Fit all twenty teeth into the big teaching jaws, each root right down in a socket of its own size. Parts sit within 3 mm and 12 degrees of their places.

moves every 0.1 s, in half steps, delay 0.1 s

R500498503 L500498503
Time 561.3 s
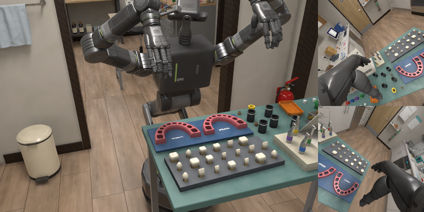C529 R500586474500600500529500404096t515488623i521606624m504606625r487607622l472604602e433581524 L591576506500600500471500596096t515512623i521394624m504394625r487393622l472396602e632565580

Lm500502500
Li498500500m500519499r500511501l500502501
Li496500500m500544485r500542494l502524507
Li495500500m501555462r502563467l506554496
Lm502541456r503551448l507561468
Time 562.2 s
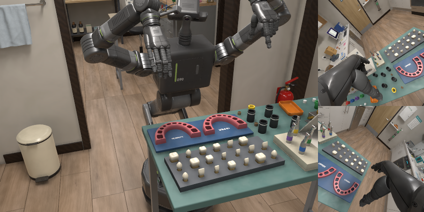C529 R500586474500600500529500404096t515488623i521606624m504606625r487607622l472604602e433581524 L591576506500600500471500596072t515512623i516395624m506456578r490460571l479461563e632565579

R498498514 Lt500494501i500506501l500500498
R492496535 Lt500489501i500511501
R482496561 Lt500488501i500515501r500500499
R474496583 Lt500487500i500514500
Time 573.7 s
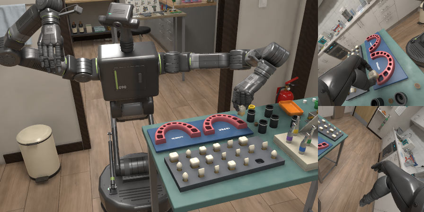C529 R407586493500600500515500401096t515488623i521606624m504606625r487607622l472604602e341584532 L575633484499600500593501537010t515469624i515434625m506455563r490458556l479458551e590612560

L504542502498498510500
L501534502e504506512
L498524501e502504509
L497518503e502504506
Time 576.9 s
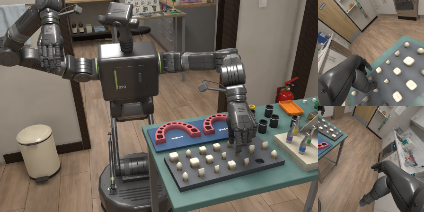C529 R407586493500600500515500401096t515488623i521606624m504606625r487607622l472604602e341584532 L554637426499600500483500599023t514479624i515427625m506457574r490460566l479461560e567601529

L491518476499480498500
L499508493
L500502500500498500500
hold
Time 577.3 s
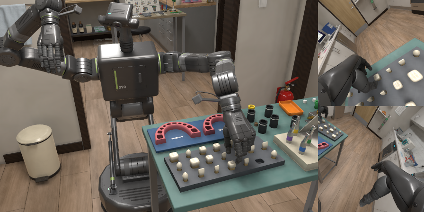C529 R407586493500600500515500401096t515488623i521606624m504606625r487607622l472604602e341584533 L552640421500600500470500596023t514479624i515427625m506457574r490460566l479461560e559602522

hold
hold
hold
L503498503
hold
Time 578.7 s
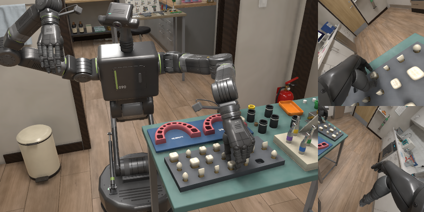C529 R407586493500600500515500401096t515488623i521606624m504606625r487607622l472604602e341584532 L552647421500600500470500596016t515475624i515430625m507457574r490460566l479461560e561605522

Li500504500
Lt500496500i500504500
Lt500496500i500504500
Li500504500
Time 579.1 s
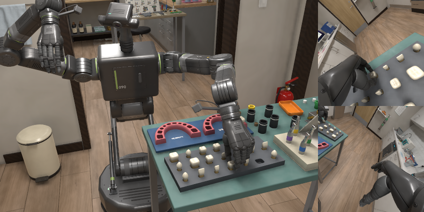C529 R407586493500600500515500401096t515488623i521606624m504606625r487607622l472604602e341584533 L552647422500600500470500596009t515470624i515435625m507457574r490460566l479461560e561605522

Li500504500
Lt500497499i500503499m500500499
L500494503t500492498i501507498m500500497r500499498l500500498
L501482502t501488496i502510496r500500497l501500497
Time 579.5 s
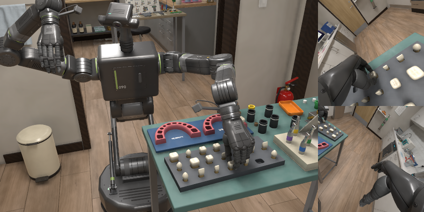C529 R407586493500600500515500401096t515488623i521606624m504606625r487607622l472604602e341584533 L552647421500600500470500596007t515469624i515437625m507457574r490460566l479461560e561605522

L500464503500502500500m500500497
L502450509500508500500i502511497m500500497r500500497l501499497
L505442519500518500500m500500497r500500497
L511446540498530501500m500500497l500500498e536480535
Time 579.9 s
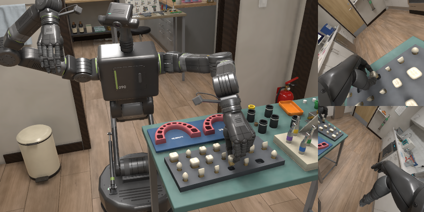C529 R407586493500600500515500401096t515488623i521606624m504606625r487607622l472604602e341584533 L552640422500600500474500597006t515467624i516437625m507456570r490460562l479460556e560603523

L517458563500542500500i501511497m500500497r500500497l500500498
L527470591500548500500
L532482613500552500500t501489497m500500497r500499497l500499498
L535490623501554502500
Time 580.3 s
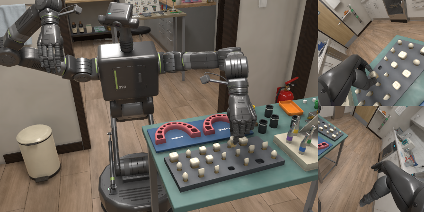C529 R407586493500600500515500401096t515488623i521606624m504606625r487607622l472604602e341584533 L556632437501600500504500600006t515468624i515438625m507456567r490460559l479460553e572601533

L535496626501556502500m500500497l500499498e569526596
L534500625501556502500m500499498r499499499e557526593
L534500625501554502500e546528586
L532498623501554502500e537528584
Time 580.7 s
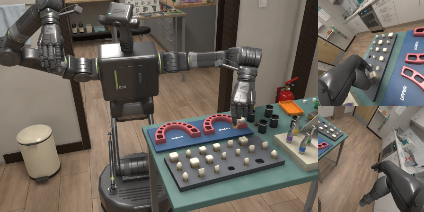C529 R407586493500600500515500401096t515488623i521606624m504606625r487607622l472604602e341584532 L563631462500600499542501591006t515468624i515438625m507456563r490459557l478459551e587606554

L531500621503554500500m500499499r500499499l500499499e529524577
L527502607503550500500
L520504582503540500500
L513504551501528502500
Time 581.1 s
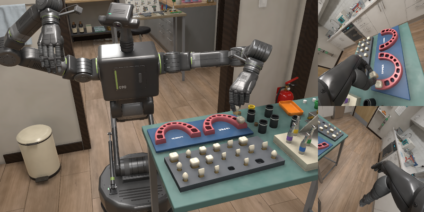C529 R407586493500600500515500401096t515488623i521606624m504606625r487607622l472604602e341584532 L569632485500600499572501570007t515468624i515438625m507455562r490458556l478458551e593612570

L505504529503516500500
hold
hold
hold
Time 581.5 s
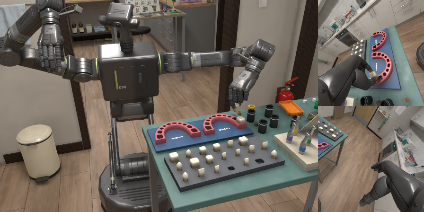C529 R407586493500600500515500401096t515488623i521606624m504606625r487607622l472604602e342584532 L571633490500600500578500562007t515468624i515438625m507455562r490458556l478458551e594613574

L500496503
L500500503498500501500
L501518502498498504500
L503536503495498507500
L503540503
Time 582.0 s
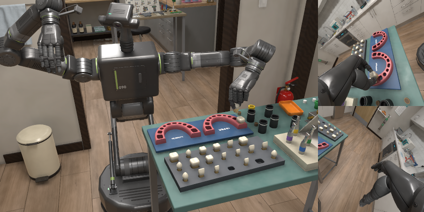C529 R407586493500600500515500401096t515488623i521606624m504606625r487607622l472604602e342584532 L571634490499600499578501562007t515468624i515438625m507455562r490458556l478458551e594614575

L500534503
L497526503
L497520503
L498514501
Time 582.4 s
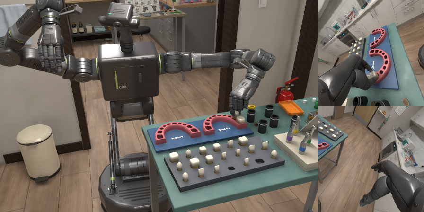C529 R407586493500600500515500401096t515488623i521606624m504606625r487607622l472604602e342584532 L571642491497600498578504563007t515468624i515437625m507455562r490458556l478458551e595617578

L500512503
L500506503
hold
hold
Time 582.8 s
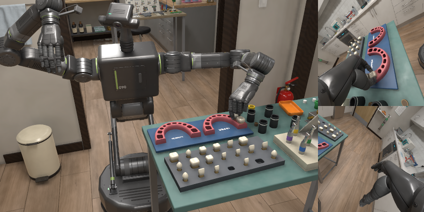C529 R407586493500600500515500401096t515488623i521606624m504606625r487607622l472604602e342584532 L571645490497600498578504563007t515467624i515437625m507455562r490458556l478458551e595617578

L498498501500498500500t501495499i501506499
L498498501500496500500t500499500i500501500
Lt500501500i500499500
L500496503t500501500i500498500
L500490503t500502500i500498500
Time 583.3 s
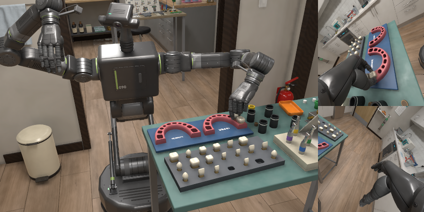C529 R407586493500600500515500401096t515488623i521606624m504606625r487607622l472604602e342584532 L571645490497600498577504564008t515469624i515436626m507455562r490458556l478458551e595617579

L498480501t500503500i500497500
L499468498500496500500t500508500i500493500m500501504r500500503l500502503
L501460494500490500500i500494500m500501506r500501504
L505460478500476500500r500503504l501502506
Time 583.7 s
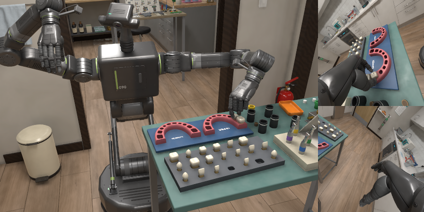C529 R407586493500600500515500401096t515488623i521606624m504606625r487607622l472604602e342584532 L571642490497600498576504565014t515472624i515432626m507455563r490458557l478458551e595617578

L510468458502462499500t500503500m499500506r500501505l501500504e496482480
L519480431500452497500m499500505l501500502e492478465
L527490409500446497500m500501505r500500504l500500502
L529498399502446499500m500500502r500500502
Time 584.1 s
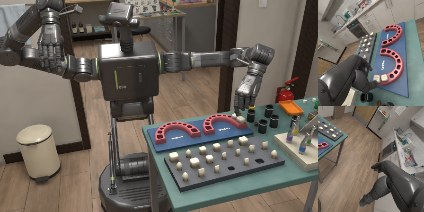C529 R407586493500600500515500401096t515488623i521606624m504606625r487607622l472604602e341584532 L574635482498600498558503582021t515478624i515428626m506456571r490459563l479460556e594613573

L530498397502446499500m500500502r500500502l500500502
L530498397500444497500r500500502
L531496395500444497500e462474420
L531498395500444497500l500501501e451470414
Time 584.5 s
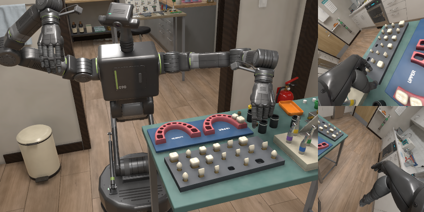C529 R407586493500600500515500401096t515488623i521606624m504606625r487607622l472604602e341584532 L581635460499600499522501598021t515478624i515428626m506456574r490460565l478460558e589609558

L531498398500444497500
L525512413500450497500
L520524432499460498500l501500500
L513524456499472498500
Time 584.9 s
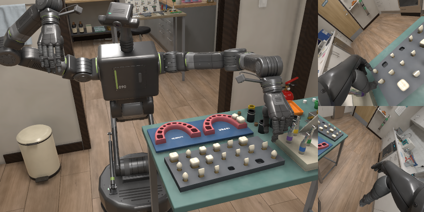C529 R407586493500600500515500401096t515488623i521606624m504606625r487607622l472604602e341584533 L587636439499600500484500599021t515478624i515428626m506456574r490460566l478461559e578605539

L506518479499484498500
L503508495
hold
L498500501500500500500
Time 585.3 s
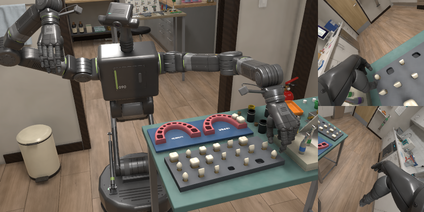C529 R407586493500600500515500401096t515488623i521606624m504606625r487607622l472604602e341584533 L589640433500600500470500596021t515478624i515428626m506456574r490460566l479461559e573606533

L498500501
hold
L500500503t500498500i499504499
L500520503t500495500i500506499
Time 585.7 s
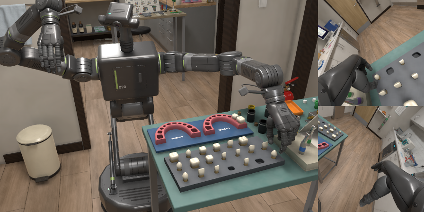C529 R407586493500600500515500401096t515488623i521606624m504606625r487607622l472604602e341584533 L589640433500600500470500596021t515478624i515428626m506456574r490460566l479461559e573606533

L500540503i500506500
L500536503t500496500
L500518503500500500500t500496500i500504500
L500504503i500505500
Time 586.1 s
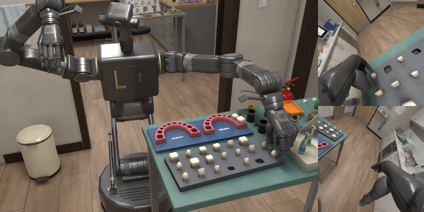C529 R407586493500600500515500401096t515488623i521606624m504606625r487607622l472604602e341584533 L589647433500600500470500596014t515474624i515433626m506456574r490460566l479461559e574609534

Lt500496500i500505500
Lt500496500i500505500
Lt500496500i501505500
Lt500500499i500502500
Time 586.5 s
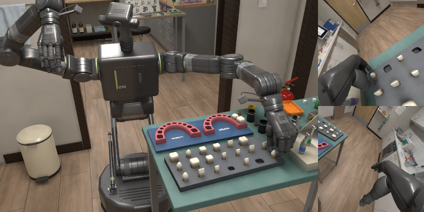C529 R407586493500600500515500401096t515488623i521606624m504606625r487607622l472604602e341584533 L589647433500600500470500596007t515470624i515439626m506456574r490460566l479461559e574609534

Lt501496499i501505498m500500499r500500499
Lt501491497i501509496m500500497r500500497l500500498
L498494501t501488497i502511496
L500480503m500500497r500500497l501500497
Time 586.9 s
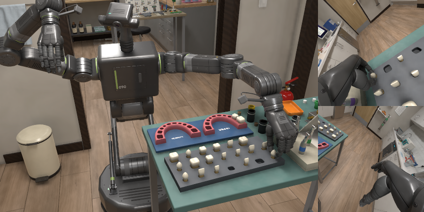C529 R407586493500600500515500401096t515488623i521606624m504606625r487607622l472604602e341584533 L589647433500600500470500596006t515469624i516441625m506456573r490460565l479461559e574609534

L498464504i501509497m500500497r500500497
L496450508500506500500m500500497r500500497l501499498
L494444515500512500500m500500497r500500497l500500498
L488446536500522500500m500500497r500500497l500500498e518476529
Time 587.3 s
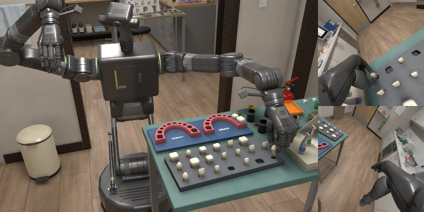C529 R407586493500600500515500401096t515488623i521606624m504606625r487607622l472604602e341584533 L589642433500600500472500596005t515469624i516441625m506456569r490460562l479461556e574607534

L480456558500530500500
L473468584500536500500m500500497r500499497l500499498
L465478600500538500500
L461490611501538502500
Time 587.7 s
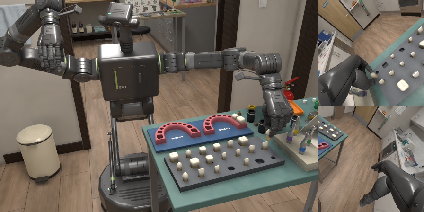C529 R407586493500600500515500401096t515488623i521606624m504606625r487607622l472604602e341584532 L585632444500600500491500600005t515468624i516441625m506456566r490460559l479460553e581604544

L458496611501538502500t502490497m500499497r499499499l500499499
L458498611501540502500e539516587
L458498611501540502500
L458498611501540502500r500499499l500499499
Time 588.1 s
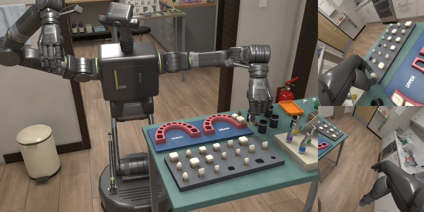C529 R407586493500600500515500401096t515488623i521606624m504606625r487607622l472604602e341584532 L577631467501600499519500598006t515468624i516441625m506455563r490459557l478459552e591608563

L460500609501540502500
L464502596501536502500
L472504574503528500500
L482504548503520500500
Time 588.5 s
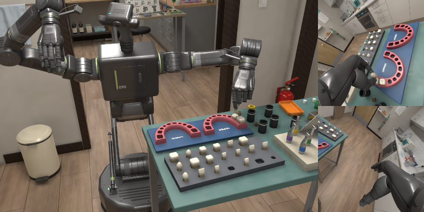C529 R407586493500600500515500401096t515488623i521606624m504606625r487607622l472604602e341584532 L569631488500600499544501590006t515468624i516441625m506455562r490458556l478458551e595613579

L490502526501512502500
hold
L498500504
hold
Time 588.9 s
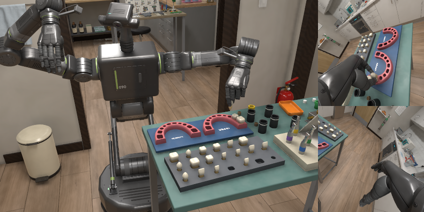C529 R407586493500600500515500401096t515488623i521606624m504606625r487607622l472604602e341584532 L567632495500600499553500585006t515468624i516441625m506455562r490458556l478458551e595615583

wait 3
L496496501
hold
hold
L498498501
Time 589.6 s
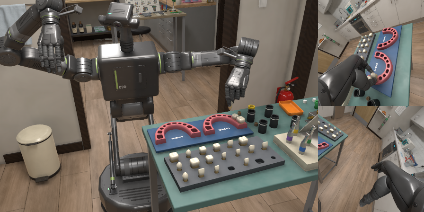C529 R407586493500600500515500401096t515488623i521606624m504606625r487607622l472604602e341584532 L566632495500600500553500585006t515468624i516441625m506455562r490458556l478458551e595615583

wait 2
L500520500507500497500
L499540498513500494500
L499544498512500496500
L499534498
